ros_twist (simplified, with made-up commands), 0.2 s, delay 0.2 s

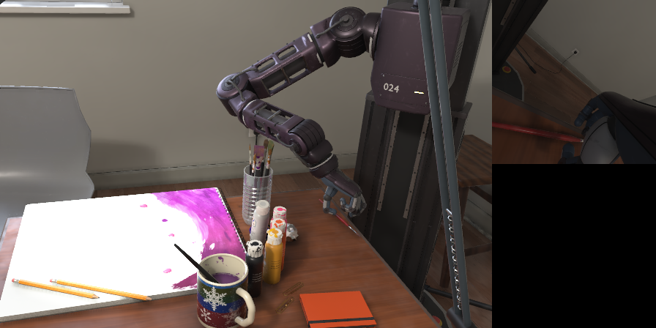R 312 -48 12, 16 8 -98, -38 93 1, 16, tips 14 20 90, 14 59 92, 6 37 62, -8 34 55, -18 33 50. Camera 1224 195 572, -79 -43 -43, -49 87 4

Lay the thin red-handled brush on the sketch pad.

twist: {linear: {x: 0.001, y: 0.001, z: -0.016}, angular: {x: 0.00, y: 0.00, z: 0.00}}
gripper: {position: 0.016}
thumb: {thumb_x: 0.000, thumb_y: 0.000, thumb_z: 0.000}
index: {index_x: 0.000, index_y: 0.000, index_z: 0.000}
middle: {middle_x: 0.000, middle_y: 0.000, middle_z: 0.000}
ring: {ring_x: 0.000, ring_y: 0.000, ring_z: 0.000}
little: {little_x: 0.000, little_y: 0.000, little_z: 0.000}
